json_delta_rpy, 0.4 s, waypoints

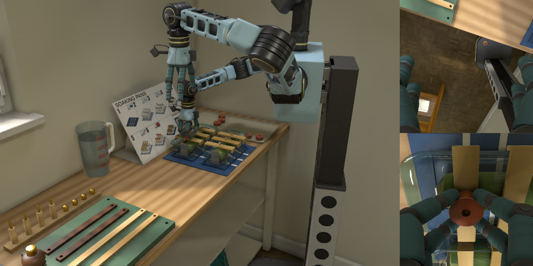R 505 -110 102, 0 0 -100, -26 -97 0, 14, tips 19 -15 130, 19 15 130, -19 15 130, -19 -15 130. L 385 341 465, 0 0 -100, 0 -100 0, 112, tips 19 66 131, 19 -66 131, -19 -66 131, -19 66 131. Base. Camera 33 1412 824, 24 -88 -41, -97 -26 -2

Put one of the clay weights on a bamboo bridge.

{"right": {"position": {"x": 0.1, "y": 0.1, "z": 0.3}, "grip": 0.21, "thumb": {"thumb_x": 0.2, "thumb_y": -5.7, "thumb_z": 0.1}, "index": {"index_x": 0.0, "index_y": 5.4, "index_z": 0.1}, "middle": {"middle_x": 0.0, "middle_y": 6.2, "middle_z": 0.2}, "ring": {"ring_x": 0.0, "ring_y": -6.0, "ring_z": 0.1}}, "left": {"position": {"x": -0.1, "y": -0.1, "z": 0.1}}}
